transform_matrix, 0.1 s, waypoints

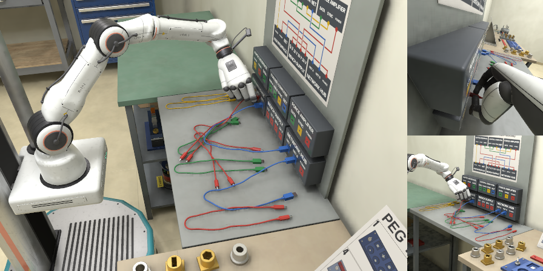R 774 135 52, 42 -6 -91, -5 -100 4, 0, tips 22 54 154, 26 79 157, 9 64 89, -14 61 79, -31 59 72. Base. Camera 428 -953 775, 11 78 -62, 99 -16 -3
matrix: 0.906 -0.053 0.419 0.774 -0.032 -0.998 -0.058 0.135 0.421 0.039 -0.906 0.052; gripper: 0.000; thumb: 0.022 0.054 0.154; index: 0.026 0.079 0.157; middle: 0.009 0.064 0.089; ring: -0.014 0.061 0.079; little: -0.031 0.059 0.072
base: 0.000 0.000 0.000

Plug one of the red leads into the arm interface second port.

matrix: 0.904 -0.048 0.424 0.778 -0.026 -0.998 -0.058 0.134 0.426 0.041 -0.904 0.054; thumb: 0.022 0.053 0.154; index: 0.026 0.080 0.157; middle: 0.009 0.064 0.088; ring: -0.015 0.061 0.079; little: -0.031 0.060 0.071
base: 0.001 0.000 0.000
